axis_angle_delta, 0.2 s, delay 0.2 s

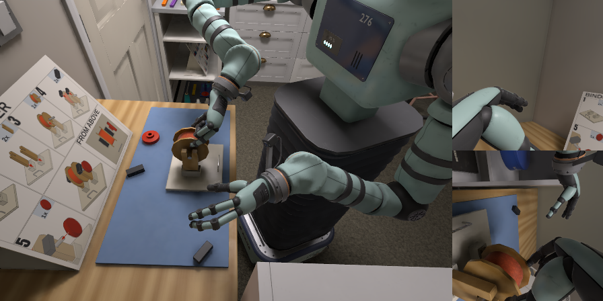R 449 4 139, 66 -22 -72, 32 95 1, 34, tips 13 7 104, 12 71 105, 5 36 60. L 486 203 169, 85 -40 -34, -52 -74 -43, 81, tips 13 10 103, 18 -89 104, 3 -89 105. Base. Camera 540 411 548, -26 -61 -75, -93 36 4

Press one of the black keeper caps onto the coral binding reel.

right position: -0.4 0.2 3.1; rotation: 0.64 0.55 -0.53 5.3; gripper: 3.9; thumb: 0.0 -0.4 0.0; index: 0.0 0.5 0.0; middle: 0.0 0.0 0.2
left position: 0.0 0.0 0.0; rotation: 0.14 -0.99 0.03 0.1
base: 0.0 0.0 0.0
